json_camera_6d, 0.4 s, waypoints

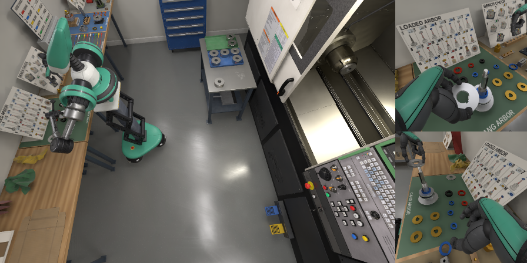R -1298 -469 1543, 47 57 67, -47 81 -36, 29, tips 15 17 124, 15 77 125, 6 44 74, -10 41 66, -21 39 60. L -1136 -152 1381, 6 -7 100, 100 6 -6, 37, tips 15 -13 124, 15 -86 126, 6 -45 62, -10 -42 56, -22 -42 51. Base. Camera 1361, -2 -43 -90
{"right": {"position": [-1.298, -0.469, 1.543], "rotation": [0.752, 0.145, -0.643, -0.466, 0.808, -0.362], "gripper": 0.029, "thumb": [0.015, 0.017, 0.124], "index": [0.015, 0.077, 0.125], "middle": [0.006, 0.044, 0.074], "ring": [-0.010, 0.041, 0.066], "little": [-0.021, 0.039, 0.060]}, "left": {"position": [-1.136, -0.152, 1.381], "rotation": [0.052, -0.996, -0.073, 0.997, 0.056, -0.057], "gripper": 0.037, "thumb": [0.015, -0.013, 0.124], "index": [0.015, -0.086, 0.126], "middle": [0.006, -0.045, 0.062], "ring": [-0.010, -0.042, 0.056], "little": [-0.022, -0.042, 0.051]}, "base": [0.000, 0.000, 0.000]}

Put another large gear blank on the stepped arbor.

{"right": {"position": [-1.298, -0.469, 1.543], "rotation": [0.752, 0.145, -0.644, -0.466, 0.808, -0.362], "gripper": 0.029, "thumb": [0.014, 0.016, 0.124], "index": [0.015, 0.077, 0.125], "middle": [0.006, 0.044, 0.074], "ring": [-0.010, 0.040, 0.066], "little": [-0.021, 0.039, 0.060]}, "left": {"position": [-1.149, -0.197, 1.356], "rotation": [-0.277, -0.957, -0.090, 0.950, -0.287, 0.122], "gripper": 0.022, "thumb": [0.016, -0.030, 0.122], "index": [0.016, -0.070, 0.125], "middle": [0.006, -0.045, 0.062], "ring": [-0.010, -0.043, 0.056], "little": [-0.022, -0.042, 0.050]}, "base": [0.000, 0.000, 0.000]}
